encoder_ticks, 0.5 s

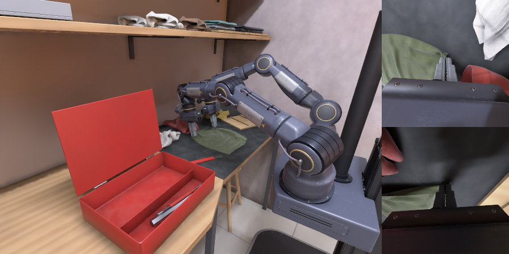R joints -4 59 -4 57 -14 81 16, 573 -185 23, -27 3 -96, -11 -99 0, 2. L joints -22 78 -6 30 -8 94 106, 595 -3 24, -26 3 -97, 96 -11 -26, 2. Torso joints 441. Base. Camera 57 845 471, 51 -77 -38, -83 -56 2
1997,2715,2005,2695,1886,2973,2225,2,1803,2935,1976,2389,1952,3113,3259,2,441,0,0,2048

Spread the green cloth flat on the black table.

1999,2726,2005,2681,1886,2981,2222,1,1807,2957,1976,2352,1953,3137,3256,1,440,0,0,2048
